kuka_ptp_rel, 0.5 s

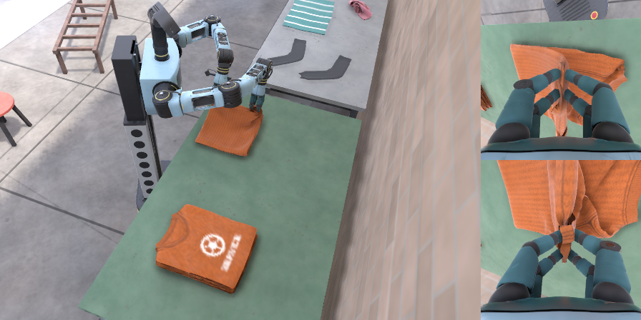R joints 101 5 -104 67 103 -102 -5, 492 -51 138, -15 -32 -94, 40 85 -35, 1, tips 18 2 129, 19 20 130, -19 14 131, -19 -3 131. L joints 90 43 -87 129 101 -75 -30, 312 39 137, -15 -32 -94, 40 85 -35, 2, tips 18 11 129, 19 -7 131, -19 -7 132, -19 10 131. Torso joints 647. Base. Camera 245 -1410 1366, 9 64 -76, 100 -9 4

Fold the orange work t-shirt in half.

R: PTP_REL {A1 -0.22, A2 -1.09, A3 -0.09, A4 -1.48, A5 -0.03, A6 -0.24, A7 -0.40}
R: GRIP(0.0)
L: PTP_REL {A1 -0.21, A2 0.81, A3 0.07, A4 0.02, A5 0.20, A6 0.05, A7 -0.83}
L: GRIP(0.0)
SET_base({forward 2.5, left 6.4, turn_left -0.02})
